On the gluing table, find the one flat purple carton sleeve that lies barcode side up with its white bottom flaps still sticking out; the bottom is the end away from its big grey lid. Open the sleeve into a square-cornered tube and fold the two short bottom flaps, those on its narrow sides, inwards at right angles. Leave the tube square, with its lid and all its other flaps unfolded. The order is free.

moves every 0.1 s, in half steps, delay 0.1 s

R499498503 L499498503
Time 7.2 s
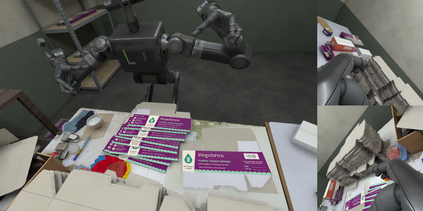C542 R410571376595510472470530409096t515488623i521606624m504606625r487607622l472604602e339620452 L535544368442522422420501560096t515512623i521394624m504394625r487393622l472396602e589597426

Lm500502500
Li498500500m500519499r500511501l500502501
Li496500500m500544485r500542494l502524507
R498498501 Li495500500m501554462r502563467l506554496
Lm502539457r503548448l507560467
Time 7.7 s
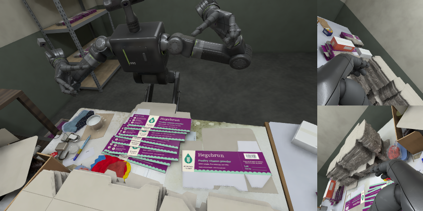C542 R410571376595510472470530409096t515488623i521606624m504606625r487607622l472604602e339619452 L535544368442522422420501560091t515512623i519395624m504419622r487412622l472404606e589597426

Li498500500m501515471l505536455
Ll501509467
Lm501501494l500499486
Lm501500496r500500498l500499496
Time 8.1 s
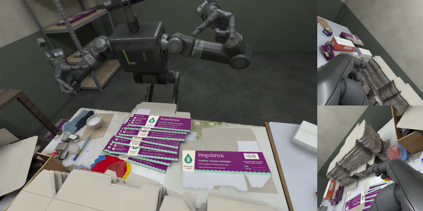C542 R410571376595510472470530409096t515488623i521606624m504606625r487607622l472604602e339619452 L535544368442522422420501560072t515512623i515395624m506456579r490460571l479462565e589597426

Rm500498500 Lr500500496l500499497
Ri498500500m500481499r500489501l500498501 Lm500500499r500499497
Ri496500500m500456485r500458494l502476507 Lr500500498
Ri495500500m502446462r502437467l506446496
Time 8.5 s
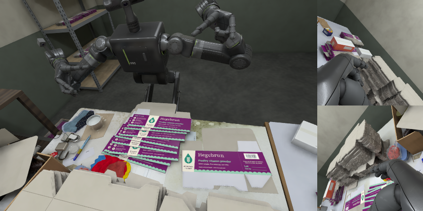C542 R410571376595510472470530409096t515488623i521606624m504600625r487604622l472604603e339619452 L535544368442522422420501560072t515512623i515394624m506456575r490460567l478461560e589597426

Rm502461457r503452448l507440467
Ri498500500m502484471l504464455
Rl501491467
Rm500499494l500501488
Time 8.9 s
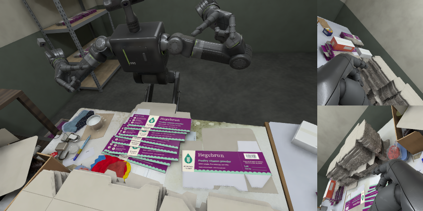C542 R410571376595510472470530409071t515488623i516604624m506544581r490540574l479537575e339619452 L535544368442522422420501560072t515512623i515394624m506456575r490460567l478461560e589597426

Ri500499500m500500495r500500495l501501494
R505496502502498495500t500506502i500494502 L500500496497504495500t500494502i500505502
R513490500506494486500t500511501i500489501 L501506488496510487500t500489502i500511502
R526482498513488471500t500511501i500485498 L502520472491520473500t500489501i500511501
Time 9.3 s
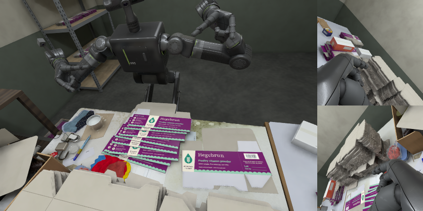C542 R411571376596509472471530409069t515489623i515603625m506543574r490540567l479539560e340620452 L535544368442523422420503560070t515511623i515396624m506456575r490460567l478461560e589598426

R540474496521482456500t500510499i500489495 L504534458487530460500t500490499i500512496
R551468495527478446500t500509495i500495495 L505552446484538450500t500492495i500510491
R555464493533474441500t500508494i500497497 L504568440480542443500t500492492i500505494
R552462492537474439500t500509501i500490497m500500499r500501499l500500499 L502586437480544441500i500502495
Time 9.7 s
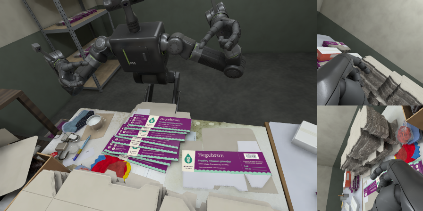C542 R418566375597485483491548413045t515504623i515587621m506543574r490540566l479539559e346623445 L536552360435533432437526573046t515496623i515414621m506456575r490460567l478461560e584613427

R547460490540474440500t500497503i500498496m500500501r500501500l500501500 L502598437480544441500t500498495
R541460488540474442500t500499497m500500501 L503608438480542441500t500497500i500504499m500500499r500500499
R538464486541474444500t500504496i500500501m500501500 L501614444479542444500t497499499i499500500
R537466484546474444500t500517495i501488500m500500497r500500497l500500498 L500620446480542443500t500500499
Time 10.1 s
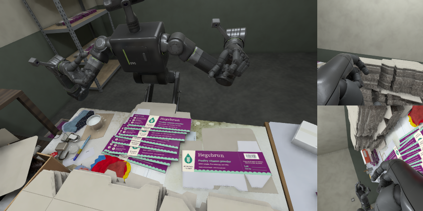C542 R428557373586450491530565430040t516507622i515583617m506543574r490541566l479540559e357628436 L536572347434553447478554581039t515491616i515417616m506456574r490460566l478461560e578627432

R533468481548474447500t500501497i500500499m501500500r500499500l500499500 L499620449481540444500i500498500
R530470479548474449500t500502500i500497498m500500499r500500499l500500499e559516471 L497622453481540444500m500500501
R529474472549476451500t501507499i501493497m500500497r500500497l500500498e560514472 L497622457480540445500
R530478470552476452500t499494498i499506500m500500501r500500501l500500501e539504479 L497620463482536451500
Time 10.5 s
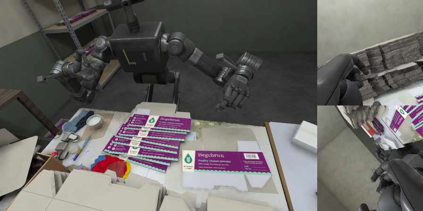C542 R434549369564425483566565462031t516515618i516579616m507543573r490540565l479539559e368631429 L537598337443571457524564573040t515490615i515416617m506456574r490460566l478461560e576630433

R531482467553474454500e516492483 L498610470486530458500
R530486465556474455500e502484486 L497596477490520471500
R531492463556474456500t500497499e505486484 L498578483494510483500
R531498460557476458500e503482483 L501558488
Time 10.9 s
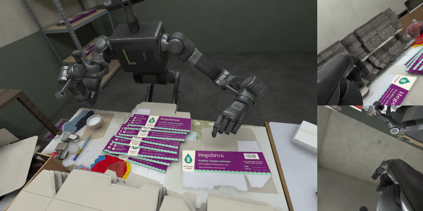C542 R440545360542418462589546498038t515510616i515584616m507543574r490540566l479539559e373630425 L537622330457581461557559558040t515490615i515416617m506456575r490460566l478461560e573631429

R535504458558476460500e496476482 L501540493
R537508457559476462500e495470480 L500518496
R539514456560476464500 L498506501
R542520455562478463500
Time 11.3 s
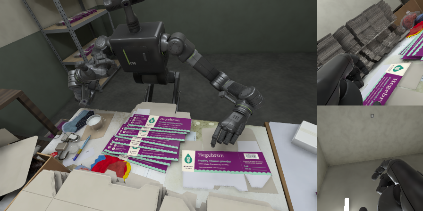C542 R447547350528429436595514527039t515509615i515585616m507543574r490540566l479539560e373626422 L537631327458582460559557557040t515490615i515416617m506456575r490460566l478461560e571634429

R548524456563478464500
R550532457564478466500
R551536459564480466500
R552544461566482467500
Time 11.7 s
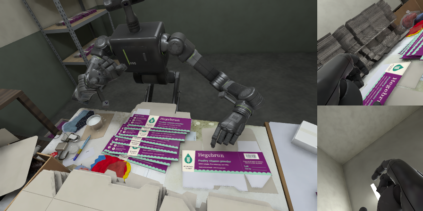C542 R457553339526456414588475539039t515509615i515585616m507543574r490540566l479539560e374619417 L537632327459582460559557557040t515490615i515416617m506456575r490460566l478461560e571634430

R554548464567484469500
R555554466568486471500
R558560469568488471500
R561568474569492472500
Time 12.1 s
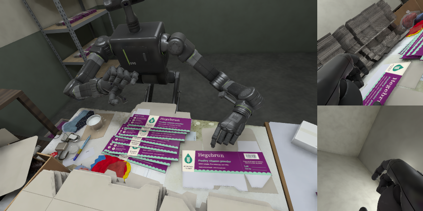C542 R468565331530493405574439528039t515509615i515585616m507543574r490540566l479539560e373606411 L537632327459582460559557557040t515490615i515416617m506456575r490460566l478461560e571634430

R561572479570494474500e533450472
R557574485570498474500e537454475
R557578489571500476500e543462479
R555582495569504477500e548470480
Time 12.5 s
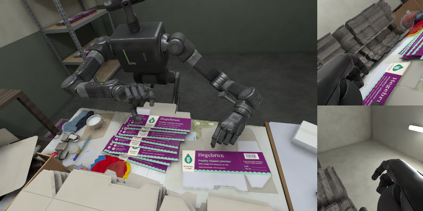C542 R481581326537532413559420495039t515509615i515585616m507543574r490540566l479539560e380597406 L537632327459582460559557557040t515490615i515416617m506456575r490460566l478461560e571634430

R551586499570508479500e551476481
R547588499563508482500e551490486
R541582497549508487500e551504490
R533576495530506492500
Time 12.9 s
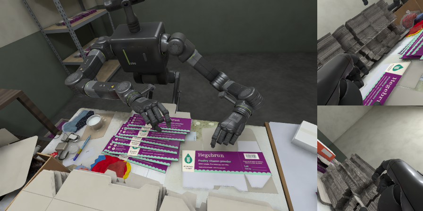C542 R492601325541563435546423455039t515509615i515585616m507543574r490540566l479539560e389594402 L537632327459582460559557557040t515490615i515416617m506456575r490460566l478461560e571634430

R530572492514502497500
R524566490504500500500
R523558488
R518548491
